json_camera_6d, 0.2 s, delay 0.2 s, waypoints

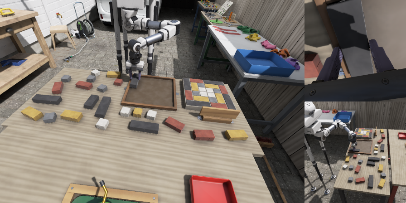R -121 -169 1000, -7 74 67, 99 11 -2, 49. Base. Camera 1405, 6 -73 -68
{"arm": {"position": [-0.121, -0.169, 1.000], "rotation": [0.095, -0.668, 0.738, 0.993, 0.114, -0.025], "gripper": 0.049}, "base": [0.000, 0.000, 0.000]}

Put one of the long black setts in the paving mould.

{"arm": {"position": [-0.122, -0.168, 1.002], "rotation": [0.091, -0.671, 0.736, 0.994, 0.110, -0.023], "gripper": 0.064}, "base": [-0.001, 0.000, 0.000]}
